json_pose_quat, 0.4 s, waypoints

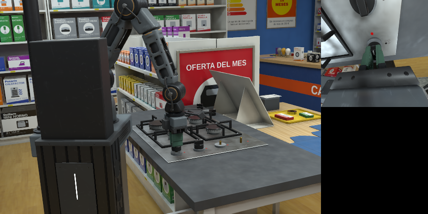R -7 -312 50, 0 0 -100, -88 -47 0, 11. Base. Camera -1248 -454 470, 96 15 -22, 14 -99 -5
{"arm": {"position": [-0.007, -0.312, 0.050], "rotation": [0.001, 0.857, -0.516, 0.000], "gripper": 0.011}, "base": [0.000, 0.000, 0.000]}

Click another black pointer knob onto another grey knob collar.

{"arm": {"position": [-0.007, -0.312, 0.034], "gripper": 0.000}}
